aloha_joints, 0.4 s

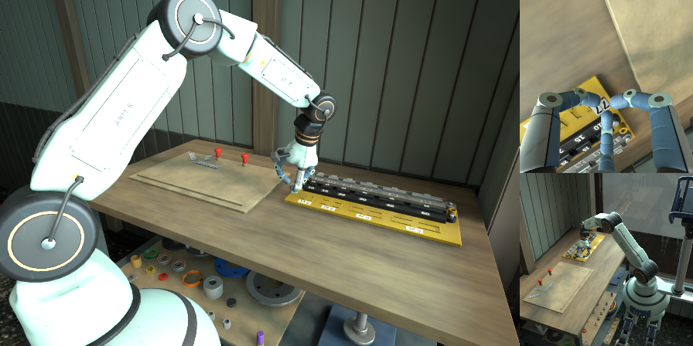R joints 115 42 86 29 62 -71, -198 -545 43, 25 -9 -96, 48 -85 20, 18, tips 0 -18 133, 13 7 131, -16 10 133. Torso joints 166. Base. Camera -477 170 414, 43 -81 -40, -88 -47 0
[2.001, 0.736, 1.499, 0.509, 1.073, -1.240, 0.13, 0.000, -0.018, 0.133, 0.013, 0.007, 0.131, -0.016, 0.010, 0.133, 0.166, 0.000, 0.000, 0.000]

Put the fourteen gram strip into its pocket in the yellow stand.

[2.057, 0.792, 1.457, 0.532, 1.051, -1.319, 0.10, 0.000, -0.016, 0.132, 0.013, 0.007, 0.131, -0.015, 0.008, 0.131, 0.166, 0.000, 0.000, 0.000]
